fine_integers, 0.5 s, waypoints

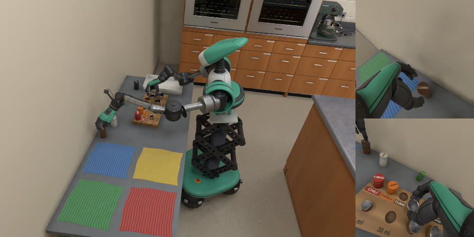R 492 11 141, 2 17 -99, 99 -13 0, 28, tips 15 24 124, 24 66 126, 6 68 125, -10 42 56, -22 42 51. L 742 342 109, 22 -13 -97, -50 -87 0, 56, tips 15 -12 124, 24 -82 125, 6 -82 125, -10 -40 66, -22 -40 60. Base. Camera 235 1560 1190, 3 -78 -62, -99 -9 7
49247,1147,14077,-22687,-19938,-1907,2822,1536,2355,12436,2365,6603,12564,622,6750,12515,-997,4233,5605,-2178,4166,5087,74233,34212,10860,29498,-7894,3833,5556,1482,-1156,12431,2373,-8193,12499,647,-8230,12539,-1022,-4014,6577,-2169,-3952,5954,0,0,0

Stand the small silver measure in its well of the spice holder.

46900,4919,9803,-21949,-20582,-1795,1372,1644,4172,12042,2273,5675,12340,637,5914,12238,-1045,4185,5666,-2123,4125,5114,74234,34210,10867,29497,-7894,3836,5593,1491,-1125,12433,2370,-8210,12500,644,-8247,12543,-1024,-4013,6581,-2106,-3961,5896,-3,4,-2
